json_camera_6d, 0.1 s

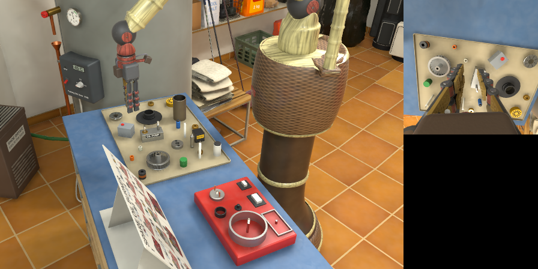R -266 -112 1530, -2 82 57, -56 -49 67, 28. Base. Camera 997, 2 -82 -57
{"arm": {"position": [-0.266, -0.112, 1.530], "rotation": [-0.829, 0.307, -0.468, -0.559, -0.485, 0.672], "gripper": 0.028}, "base": [0.000, 0.000, 0.000]}

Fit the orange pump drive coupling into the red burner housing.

{"arm": {"position": [-0.268, -0.064, 1.506], "rotation": [-0.793, 0.328, -0.513, -0.608, -0.461, 0.646], "gripper": 0.028}, "base": [0.000, 0.000, 0.000]}
